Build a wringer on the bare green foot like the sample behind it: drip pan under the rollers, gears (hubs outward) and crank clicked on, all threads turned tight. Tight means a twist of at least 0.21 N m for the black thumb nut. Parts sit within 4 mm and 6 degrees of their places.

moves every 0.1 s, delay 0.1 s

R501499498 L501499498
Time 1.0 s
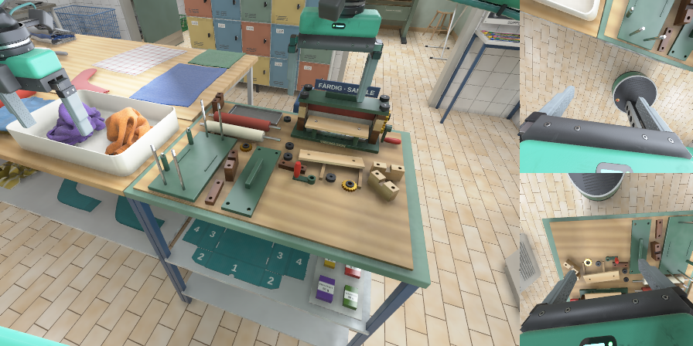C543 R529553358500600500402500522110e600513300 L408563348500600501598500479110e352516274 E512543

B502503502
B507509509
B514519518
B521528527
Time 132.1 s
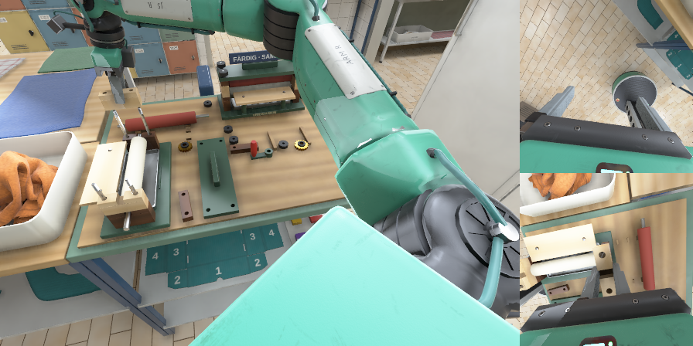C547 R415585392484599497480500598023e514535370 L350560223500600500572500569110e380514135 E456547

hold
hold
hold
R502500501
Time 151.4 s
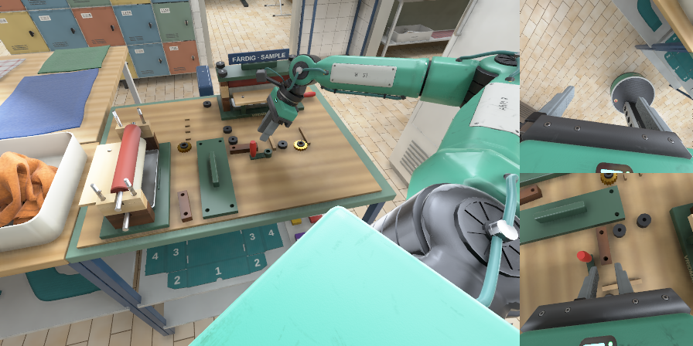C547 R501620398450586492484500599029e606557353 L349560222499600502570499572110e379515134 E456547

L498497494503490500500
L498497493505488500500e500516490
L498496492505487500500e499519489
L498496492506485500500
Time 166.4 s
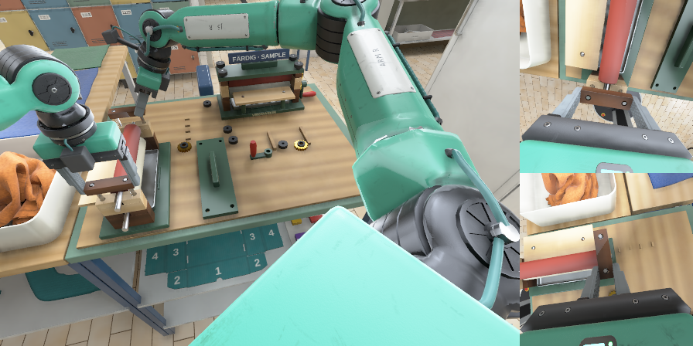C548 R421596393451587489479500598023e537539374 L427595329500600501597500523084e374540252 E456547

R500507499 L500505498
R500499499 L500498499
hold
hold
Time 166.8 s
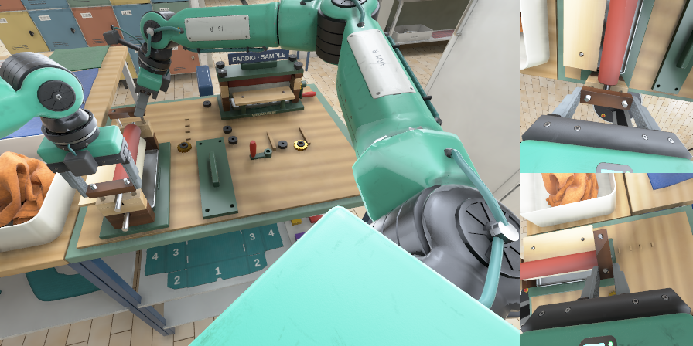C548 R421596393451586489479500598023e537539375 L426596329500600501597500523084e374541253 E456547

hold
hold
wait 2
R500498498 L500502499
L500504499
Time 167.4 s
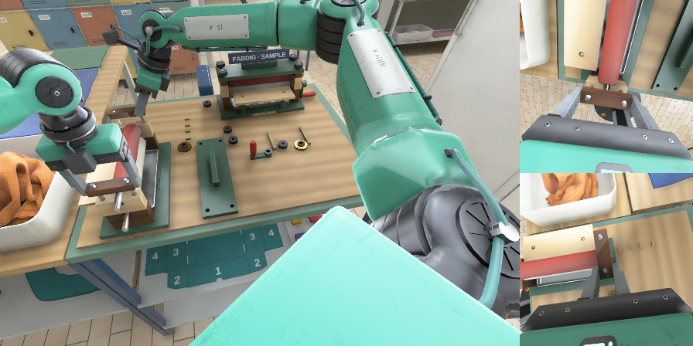C548 R421596393451587489479500598023e537539374 L427596329500600501597500523084e374541253 E456547

R500500498 L500505499
R500503498 L500504498
R500504498 L500504498
R500506498 L500504499
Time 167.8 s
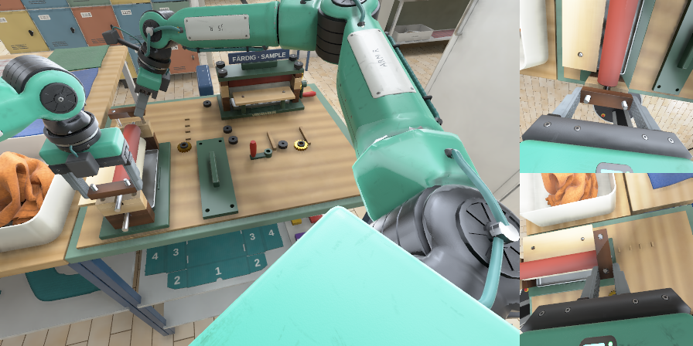C548 R421596393451586490479500598023e538539374 L427598329500600501597500523084e374542253 E456547

R500509498 L499504500
R500499498 L499498499
hold
L500496499
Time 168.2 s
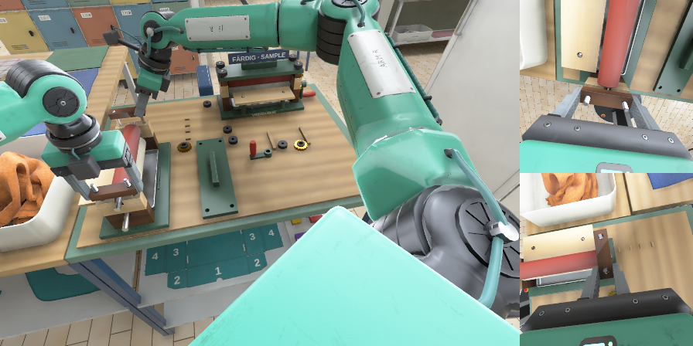C548 R421596393451586489479500598023e538539374 L426599329500600501597500523084e374543253 E456547

hold
hold
hold
L500500499
R498498499 L499502499
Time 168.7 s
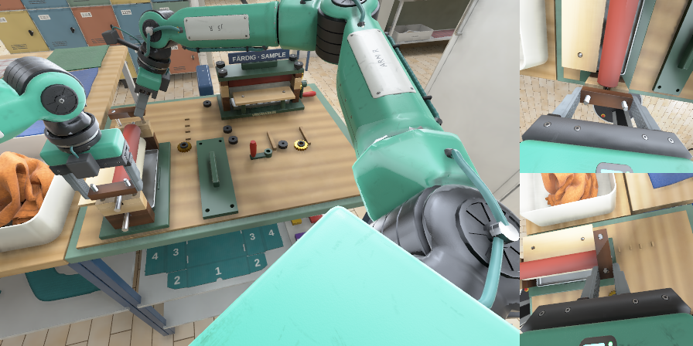C548 R421596393451587489479500598023e538539374 L427598329500600501597500523084e374542253 E456547

L499503499
R498500499 L499504499
R499503499 L500504499
R500505499 L500504499
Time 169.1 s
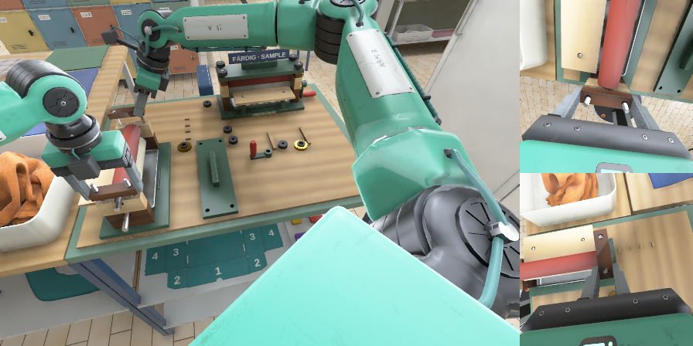C548 R421596393451587489479500598023e537539374 L426600330500600501597500523084e374543253 E456547

R500507499 L500504499
R500509499 L500504499
R500499499 L500498499
hold
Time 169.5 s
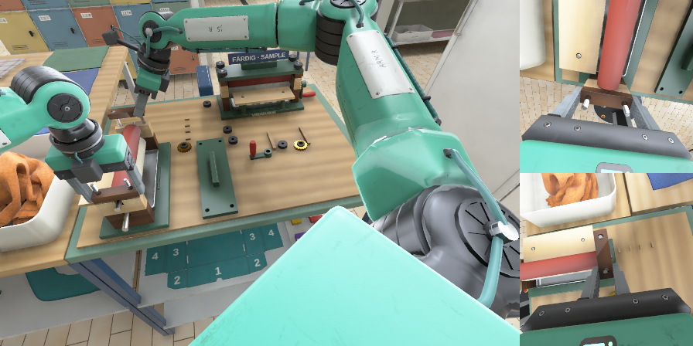C548 R420596393450586490479500598023e537540375 L426601330500600501597500523084e373544254 E456547

R499499499 L499497499
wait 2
L500499499
R500500499
R501501500
R502502500
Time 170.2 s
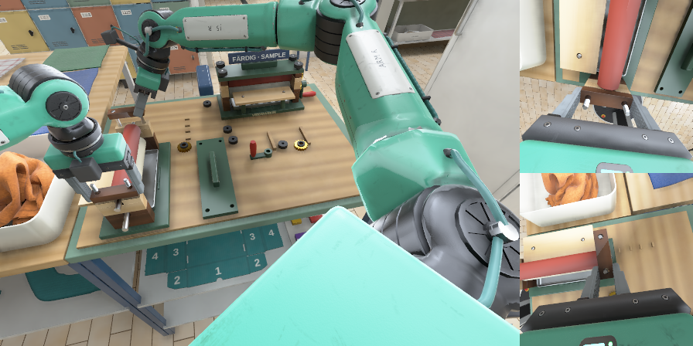C548 R421596393451587489479500598023e537539374 L426601330500600501597500523084e374544253 E456547

R502502499
R502502497
R500502496
R498502496
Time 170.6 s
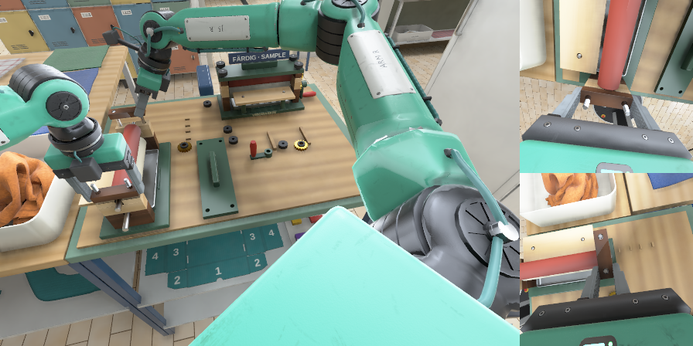C548 R421596393451587489479500598023e538540374 L426601330500600501597500523084e374544253 E456547

R496499498
R496499499
R496499501500500500500
R497499502
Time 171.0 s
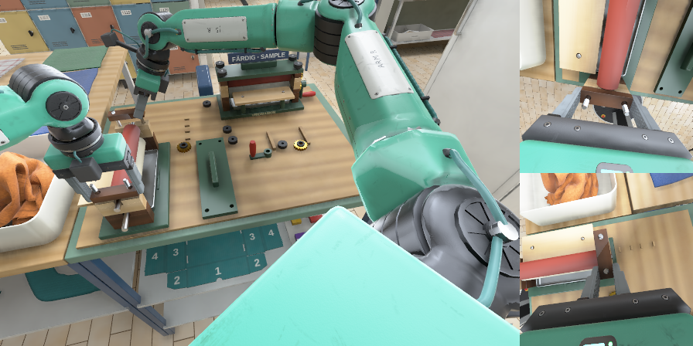C548 R420597393452587489479500598023e536540374 L426601330500600501597500523084e373544253 E456547

R499498502
R500498502
R501498502
R502498501
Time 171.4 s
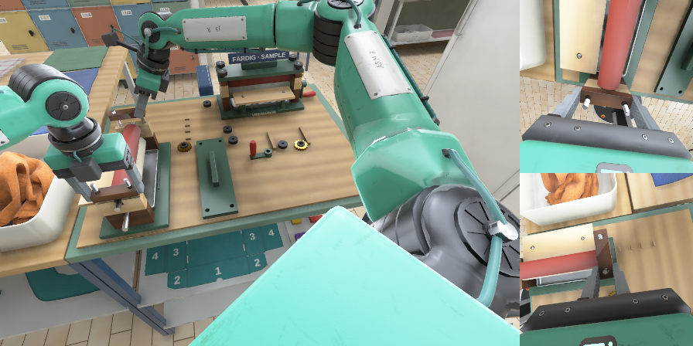C548 R421597393452587488478501598023e536540375 L426601330500600501597500523084e374544253 E456547

R500498500
R499498499
hold
hold
hold
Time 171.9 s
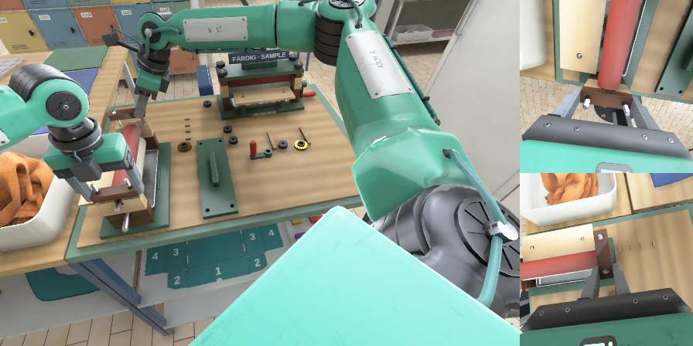C548 R421597393452587489479500598023e537540374 L426601330500600501597500523084e374544253 E456547

R500499498
R501499498500500500500
R501501498
R500503499
R500504499
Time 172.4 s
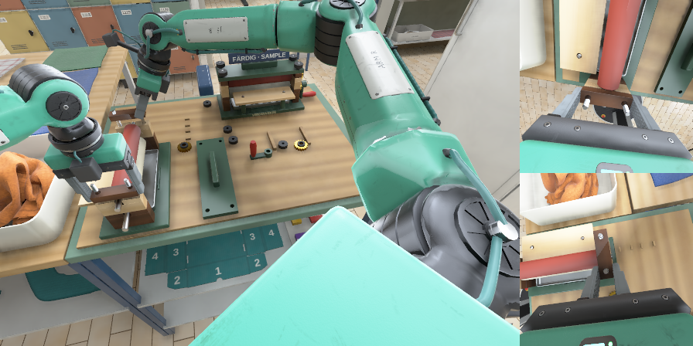C548 R421597393452587489479501598023e537540374 L426601330500600501597500523084e374544253 E456547

R500504498
R500504498
R500504498
R500504499
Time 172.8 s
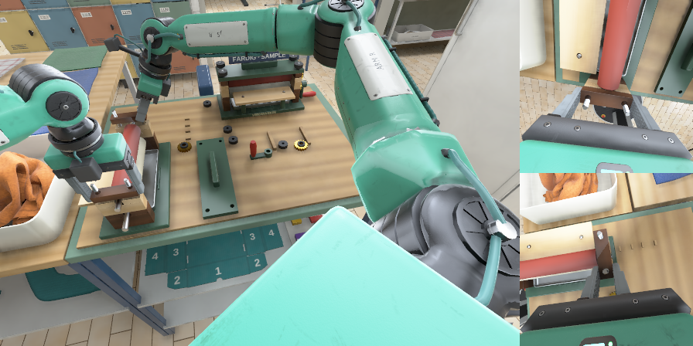C548 R421600393452587489479501598023e537541375 L426601330500600501597500523084e374544253 E456547

R500504499
R501504499
R500504498
R500504498
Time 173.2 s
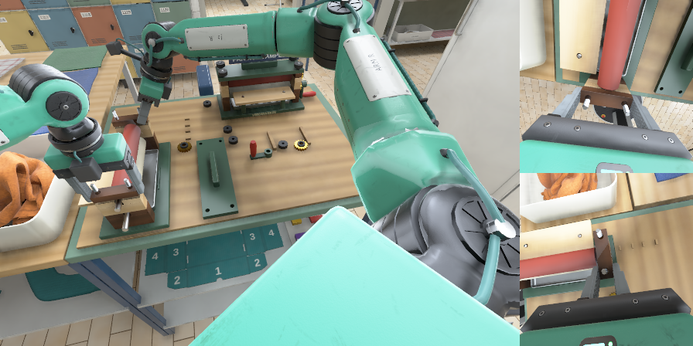C548 R421602393452587489479501598023e537542375 L426601330500600501597500523084e374544253 E456547

R500504498
hold
hold
R500499499500500500500
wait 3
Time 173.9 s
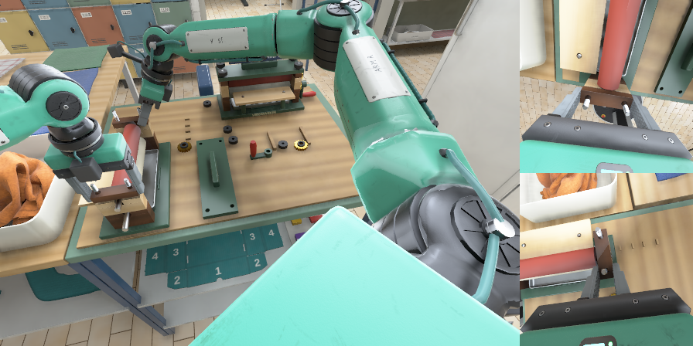C548 R421603393451587489479500598023e537543375 L426601330500600501597500523084e374544253 E456547

R500499498500500500510 L500499499500500500510
hold
hold
hold
R502496499 L500496498
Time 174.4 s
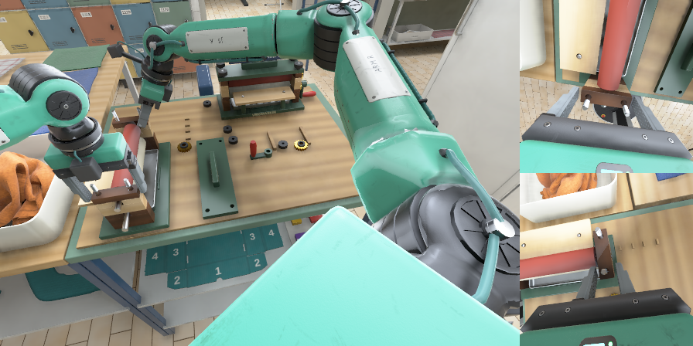C548 R421603393451587489479501598033e537543375 L426601330500600500597500523094e374544253 E456547

R510484501 L500481498
R521473503 L503465500501500500500
R539475503500502500500 L516458504502500501500
R553487503500504501500 L533463510503500501500
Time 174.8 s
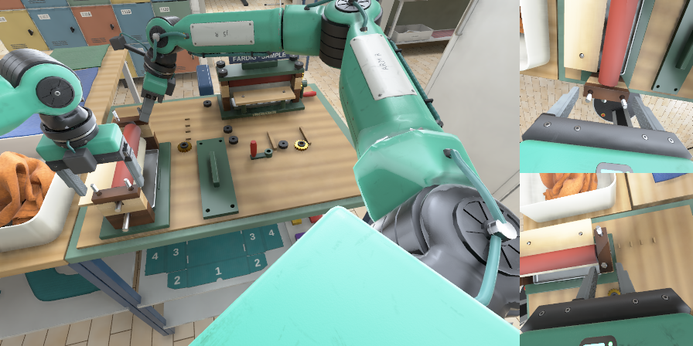C548 R425597393451587489479501598033e542541374 L427594330500600501597500523094e375541253 E456547

R561501503500506502500 L549481516505500502500e529487527
R563510503500507503500 L557501520506500502460e533493530
R562514501500507503500 L554522519506500501460
R561514501499506503500 L548535516506500501460
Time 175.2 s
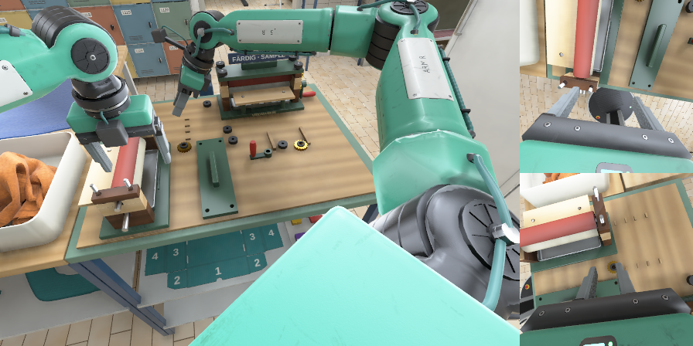C548 R448597395448585493486500599033e566543372 L444586336497600507597501523094e385534262 E456547

R560514500499506502500 L544543514505500501463
R561514500500506502500 L543543514505501501500
R562514501500506502500 L539539512505501500500e529519522
R563514501500507503500 L532532510504500500500
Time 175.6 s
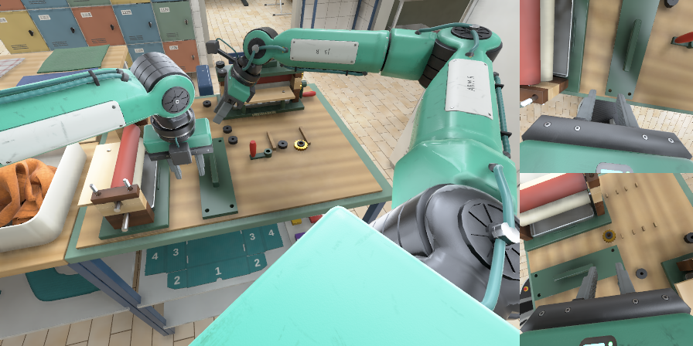C548 R474603395444583498496500600033e591551362 L463602343496599514597501523036e397542273 E456547

R562514501500507503500 L518517505
R561514501500506502500 L505506500501500500500
R560513501500506502500 L499499498
R561514501500507503500e537518456
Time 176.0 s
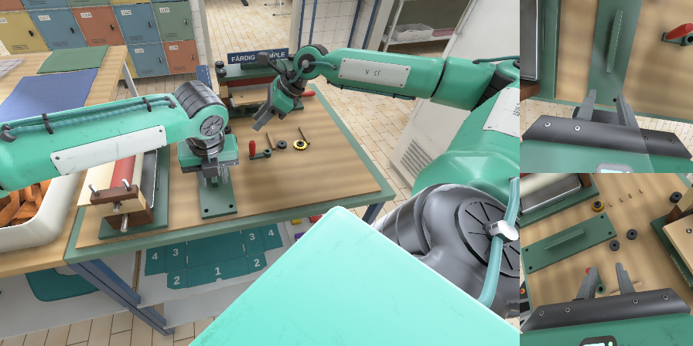C548 R499609396441580503505500600033e611558346 L472611346495598517597501523036e403546278 E456547

R563514502501507503500e533520455
R562514502501506502500e528520456
R555512501500505502500
R543509501500505502500
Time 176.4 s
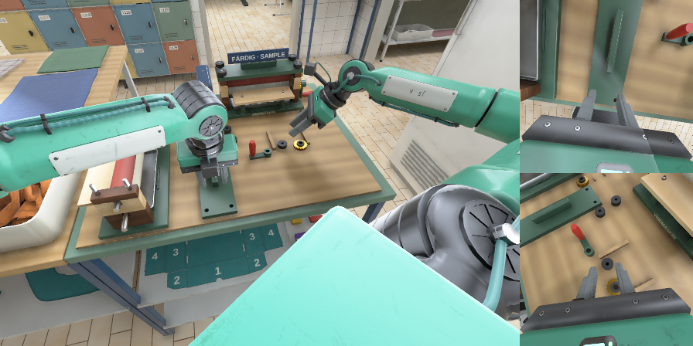C548 R525616397438578510515499599033e626567327 L472611347495598517597501522036e403546278 E456547

R525506500
R508501499
hold
hold
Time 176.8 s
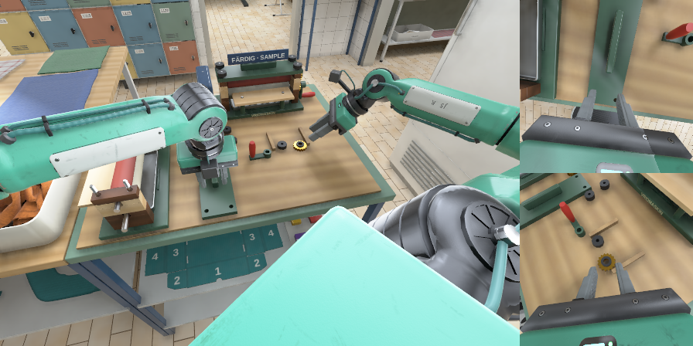C548 R537619398437577512519500598033e630570319 L471611347496598517597500522036e403546278 E456547

hold
hold
R501498499 L501499498
hold
hold
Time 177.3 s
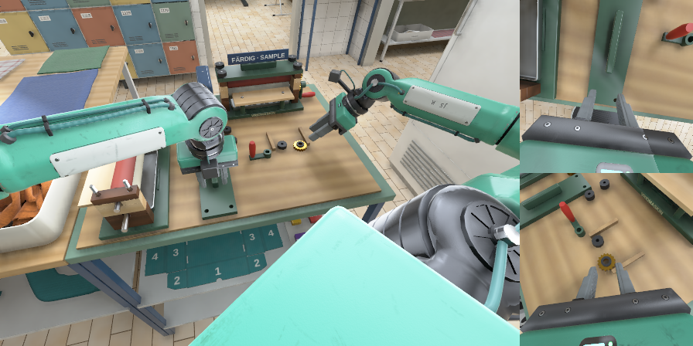C548 R537619398437577512519500598033e630569319 L472611347496598517597501523036e403546278 E456547

R500498498
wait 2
L497505512
L493511526
L491516536
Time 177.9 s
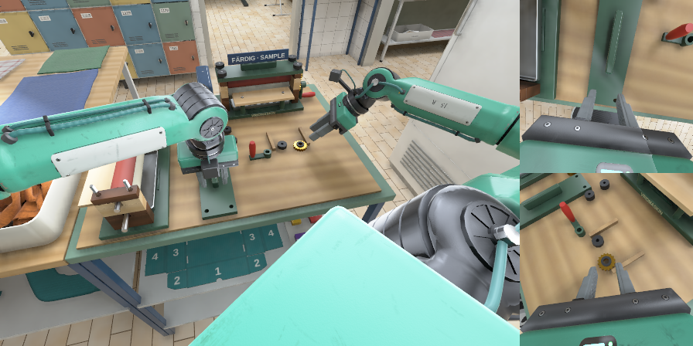C548 R537619398437577512519500598033e630569319 L471612348496598517597500523036e404547279 E456547

L491516538
L491517537
L492518532501500500500
L495518521
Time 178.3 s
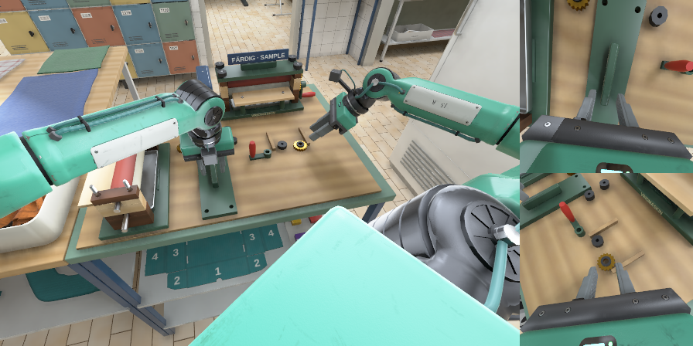C548 R537619398437577512519500598033e630569318 L468619364496599517597501523036e412554283 E456547

L497516510
L498511502
L499505500
L500501499
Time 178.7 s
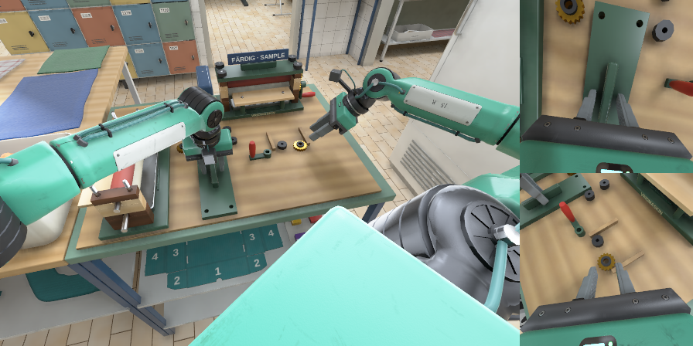C548 R537619398437577512519500598033e630569318 L466626370496598517597500523036e416560284 E456547

hold
L501499498500500500464
hold
hold
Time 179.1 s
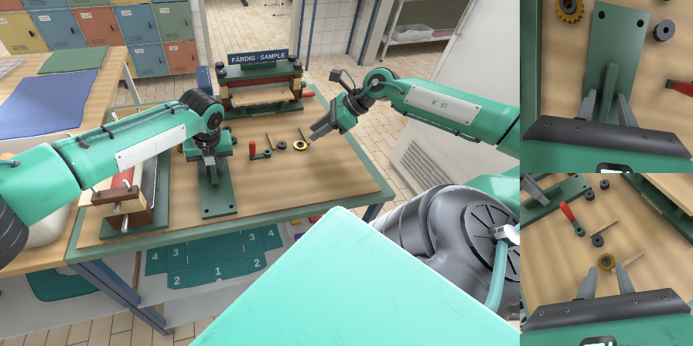C548 R537619398437577512519500598033e630569318 L466627370496598517597500523028e416560284 E456547

hold
hold
hold
Re499501502 L497480498e499487500
L492461497e494476497
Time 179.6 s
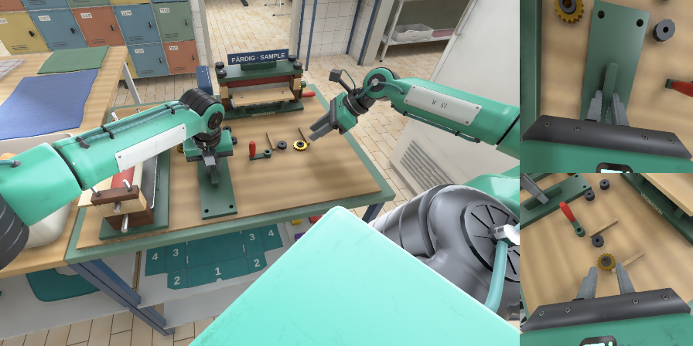C548 R537619398437577512519500598033e630569318 L466627370496598517597500523016e417560284 E456547

L480445495e485469493
L468439491
L459439490
L457441489
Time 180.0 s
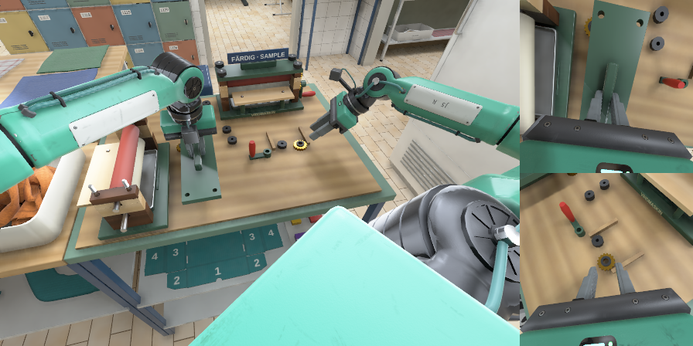C548 R537618397437577512519500598033e630570318 L457605368496598517597500522016e410549281 E456547

L458443489e476472482
L457445489e478474482
L450456488e475482480
L444473486e472491479
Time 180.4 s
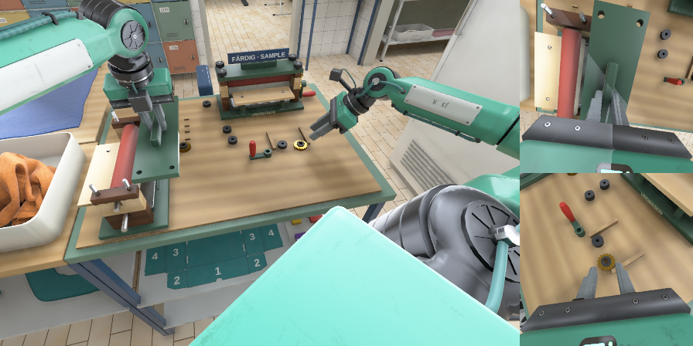C548 R538618397437577512519500598033e630570318 L439584364496598517598500522016e399538273 E456547

L447495487e473500480
L459510489e479508486
L478511493e489509494
Le498504500
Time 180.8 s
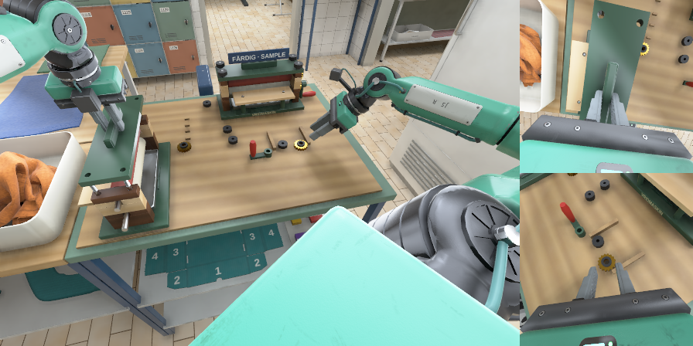C548 R538618398437577512519500598033e631570318 L420584360496598517597500522016e387537265 E456547

hold
hold
hold
L500498498501500500500
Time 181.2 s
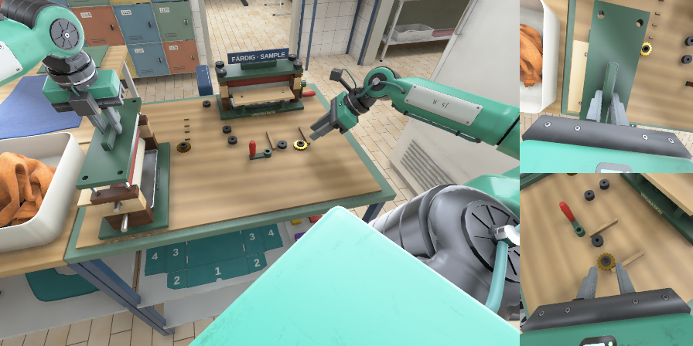C548 R538618398437577512519500598033e630570318 L419585360496598517597500522016e386538264 E456547

L501500498
L502501498
L502501498
L501501498
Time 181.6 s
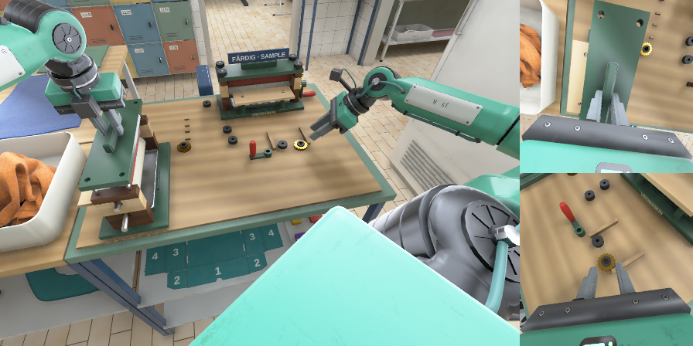C548 R538618398437577512519500598033e630570318 L420586360496598518597500522016e386539264 E456547

L500502497
L500502497
L500504498e501500500
L500496498e502501502
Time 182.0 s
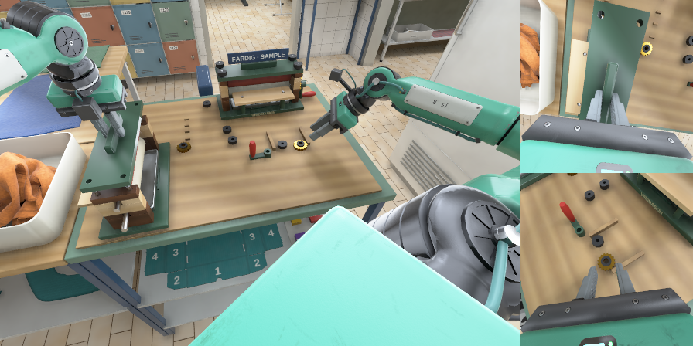C548 R538618398437577512519500598033e630570318 L420587360496598518597500523016e385540264 E456547

Le502504503
hold
hold
hold
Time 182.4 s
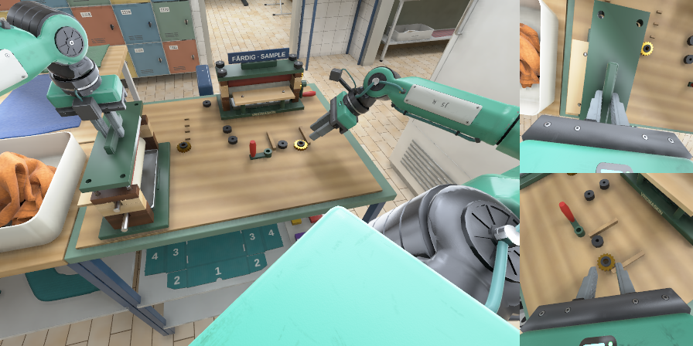C548 R538618398437577512519500598033e631570318 L420587360496598517597500522016e386540264 E456547

hold
L500496498
L499496499
hold
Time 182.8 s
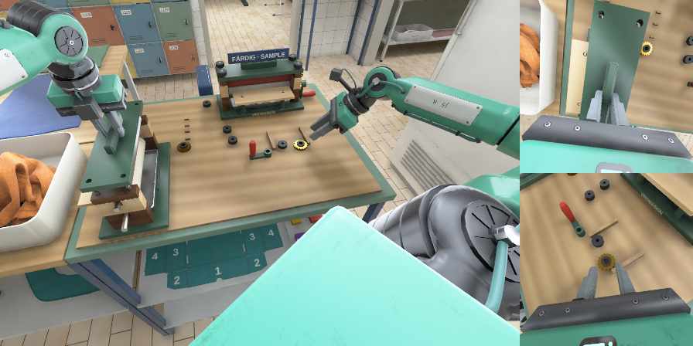C548 R538618398437577512519500598033e630570318 L420587360496598518597500522016e385540264 E456547

L500498499
L500500498
L500502498
L500502498
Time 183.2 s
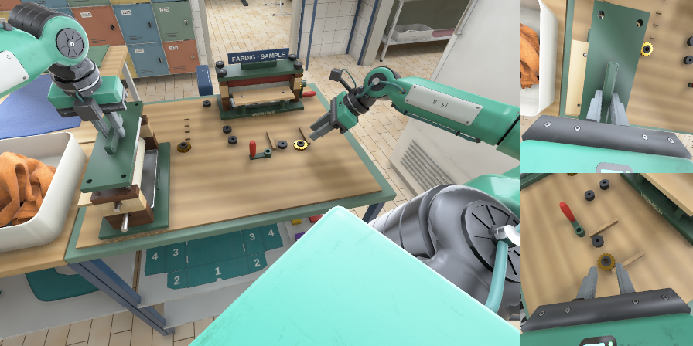C548 R538618398437577512519500598033e630570318 L419588360496598518597500522016e385541265 E456547

L500502498
L500502497
L500501497
L500501498
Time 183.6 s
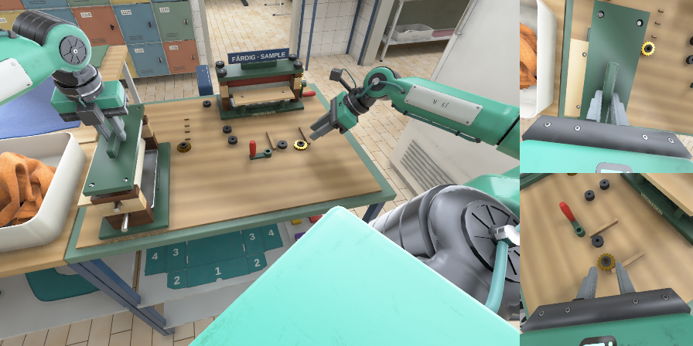C548 R538618398437577512519500598033e630570318 L419590360496598518597500523016e385542265 E456547

L500501498e502500502
L501502498e502500502
L500501498e501500500
L500501498
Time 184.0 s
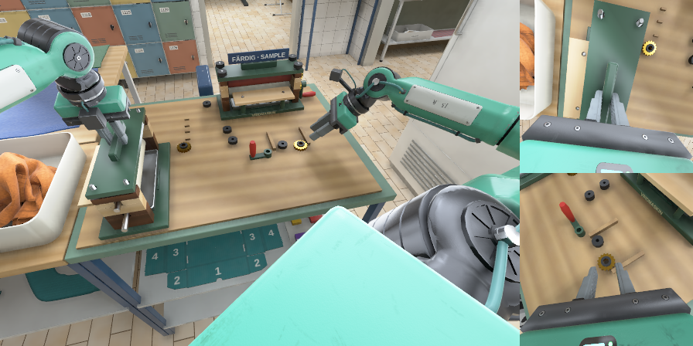C548 R538618398437577512519500598033e630570318 L419593360496598518597500523016e385543265 E456547

L500501498
L501501498
hold
hold
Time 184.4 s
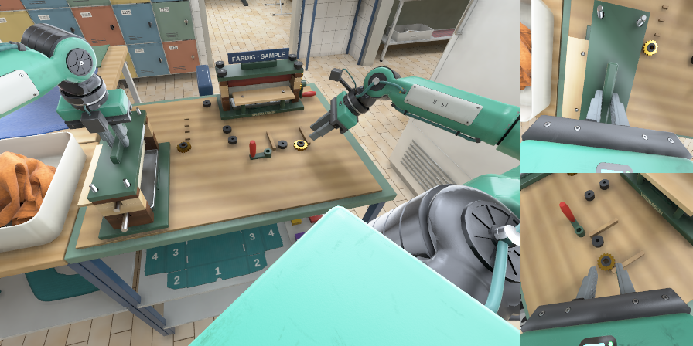C548 R538618398437577512519500598033e630570318 L419594360496598518597500523016e385543265 E456547

R491510499 L500496498501500500510
R482522501 L500499498501500500509
R480523501
R485517501
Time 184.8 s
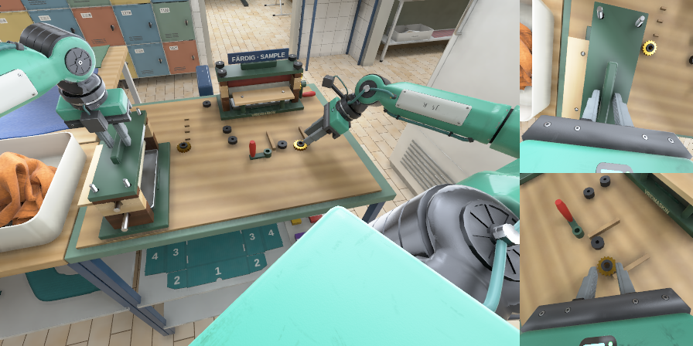C548 R533624398437577512519500598033e629568322 L419594360496598518597500523025e384543265 E456547

R492509500
R496504499
R498501499
R498501499
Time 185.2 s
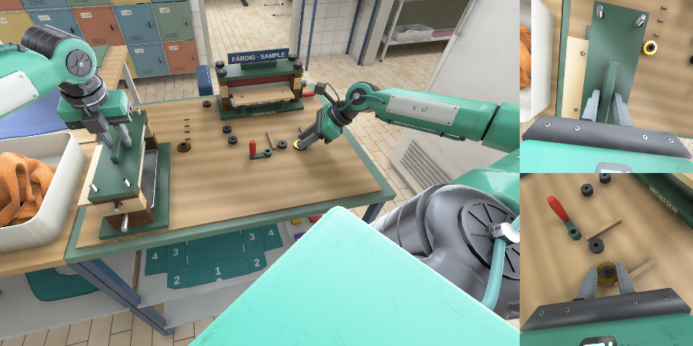C548 R530628399437577512519500598033e627567326 L419594360496598518597500523025e384544265 E456547

R498501499
R498501499500500500467
hold
hold
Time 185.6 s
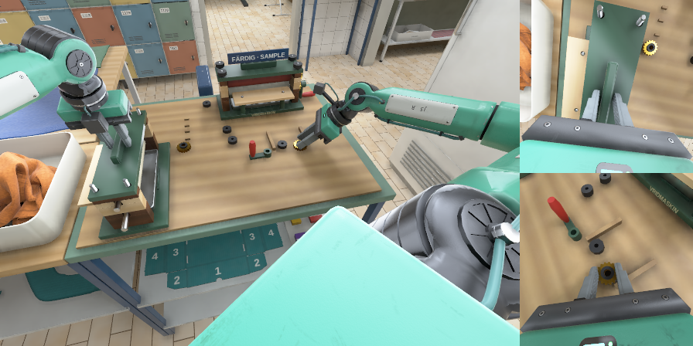C548 R529628399437577512519500598022e627567326 L419594360496598518597500523025e384544265 E456547

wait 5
L499499500
hold
hold
hold
